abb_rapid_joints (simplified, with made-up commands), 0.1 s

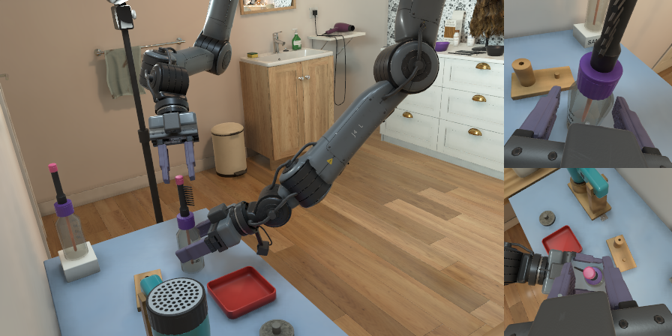R joints 5 18 -19 100 -49 -45 30, 482 -77 220, 43 47 -77, 74 -67 0, 39. L joints 18 3 -46 43 -19 13 3, 484 -77 60, 49 -76 -43, -84 -54 0, 72. Torso joints 742. Base. Camera 979 565 555, -69 -62 -39, -64 76 -8
T_ROB_R: MoveAbsJ [4.8,18.3,-19.5,100.0,-49.5,-44.7,29.6], v10, fine, tool0;
T_ROB_R: g_MoveTo 39.2;
T_ROB_L: MoveAbsJ [17.8,2.9,-45.7,42.8,-18.6,13.1,3.4], v10, fine, tool0;
T_ROB_L: g_MoveTo 72.1;
Set_torso [741.6];
Set_base [0.0,0.0,0.0];

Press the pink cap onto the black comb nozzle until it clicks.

T_ROB_R: MoveAbsJ [4.8,18.3,-19.4,100.0,-49.6,-44.7,29.6], v10, fine, tool0;
T_ROB_R: g_MoveTo 42.4;
Set_base [0.0,-0.1,0.0];
